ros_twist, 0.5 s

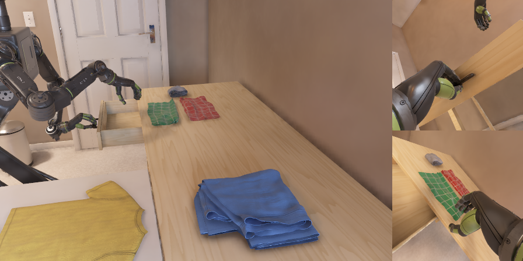R 540 -165 911, 19 8 -98, 89 41 21, 46, tips 15 17 124, 21 77 125, 4 77 126, -13 77 121, -28 80 109. L 338 83 701, 93 1 -38, -38 4 -93, 0, tips 15 -40 123, 19 -50 124, 4 -49 123, -13 -51 122, -29 -53 110. Base. Camera 530 -1704 1423, 19 89 -41, 98 -21 -2

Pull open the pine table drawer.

right_twist: {linear: {x: 0.000, y: 0.000, z: 0.000}, angular: {x: 0.00, y: 0.00, z: 0.00}}
right_gripper: {position: 0.046}
right_thumb: {thumb_x: 0.000, thumb_y: 0.000, thumb_z: 0.000}
right_index: {index_x: 0.000, index_y: 0.000, index_z: 0.000}
right_middle: {middle_x: 0.000, middle_y: 0.000, middle_z: 0.000}
right_ring: {ring_x: 0.000, ring_y: 0.000, ring_z: 0.000}
right_little: {little_x: 0.000, little_y: 0.000, little_z: 0.000}
left_twist: {linear: {x: -0.025, y: 0.000, z: 0.000}, angular: {x: 0.00, y: 0.00, z: 0.00}}
left_gripper: {position: 0.000}
left_thumb: {thumb_x: 0.000, thumb_y: 0.000, thumb_z: 0.000}
left_index: {index_x: 0.000, index_y: 0.000, index_z: 0.000}
left_middle: {middle_x: 0.000, middle_y: 0.000, middle_z: 0.000}
left_ring: {ring_x: 0.000, ring_y: 0.000, ring_z: 0.000}
left_little: {little_x: 0.000, little_y: 0.000, little_z: 0.000}
cmd_vel: {linear: {x: 0.000, y: 0.000}, angular: {z: 0.000}}
